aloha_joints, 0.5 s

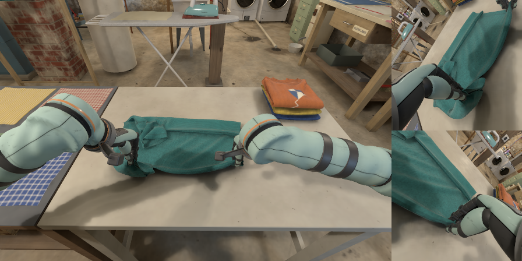R joints 75 52 -56 118 83 -113 116, 535 -116 33, -6 1 -100, 100 -7 -6, 1, tips 13 30 105, 20 42 105, 4 43 105. L joints 62 57 -30 125 95 -114 83, 505 162 79, -9 3 -100, -94 33 10, 0, tips 12 -34 106, 16 -45 106, 4 -42 105. Torso joints 140. Base. Head 0 28. Camera 226 1 451, 72 0 -70, 0 -100 0
[1.076, 0.990, -0.527, 2.173, 1.663, -1.984, 1.442, 0.00, 0.012, -0.034, 0.106, 0.016, -0.045, 0.106, 0.004, -0.042, 0.105, 1.317, 0.906, -0.970, 2.058, 1.441, -1.976, 2.024, 0.01, 0.013, 0.030, 0.105, 0.020, 0.042, 0.105, 0.004, 0.043, 0.105, 0.140, 0.000, 0.000, 0.000, 0.000, 0.497]

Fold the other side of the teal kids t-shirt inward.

[1.306, 0.922, -0.664, 1.880, 1.776, -2.099, 1.615, 0.01, 0.015, -0.058, 0.097, 0.016, -0.030, 0.101, 0.004, -0.037, 0.102, 1.360, 0.880, -0.947, 1.920, 1.531, -1.953, 1.917, 0.00, 0.015, 0.051, 0.097, 0.017, 0.032, 0.101, 0.004, 0.037, 0.103, 0.141, 0.000, 0.000, 0.000, 0.000, 0.497]
